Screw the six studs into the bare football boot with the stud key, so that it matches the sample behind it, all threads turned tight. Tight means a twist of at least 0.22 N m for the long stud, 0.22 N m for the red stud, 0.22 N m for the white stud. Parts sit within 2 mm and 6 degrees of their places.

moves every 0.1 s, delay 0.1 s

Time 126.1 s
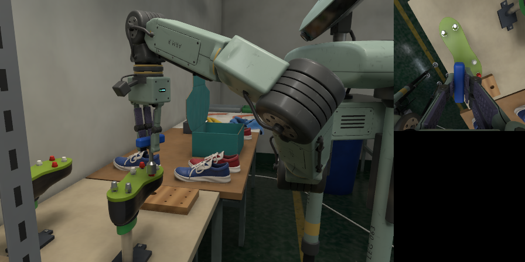C511 R473540415500600500418500557017e536510358

R500500500500445500500e500501499
R500500500500446500500e505495502
R500500500500450500500e505494502
R500503500500467500500
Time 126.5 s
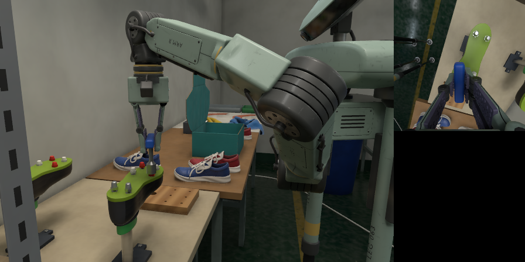C511 R473540415500600500402500481017e536509358

R500505500
R500504500500498500500e499503498
hold
hold
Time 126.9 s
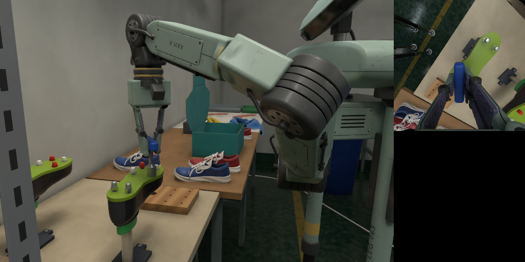C511 R473541415500600500408500462017e537509358

hold
R500499500500522500500
R500499500500544500500
R500500500500553500500e475530492
